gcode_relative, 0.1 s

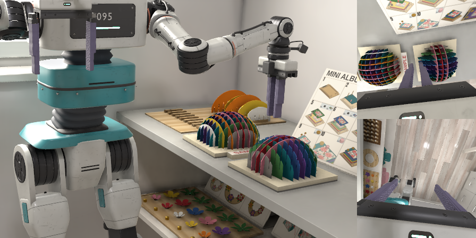R 329 -201 325, 0 0 -100, 0 -100 0, 128. L 374 464 155, 2 0 -100, 100 -6 2, 20. Base. Camera 1662 -773 573, -80 55 -25, 56 83 4

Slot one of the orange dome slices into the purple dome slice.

T2 G91 G1 X-20.8 Y12.7 Z-0.5
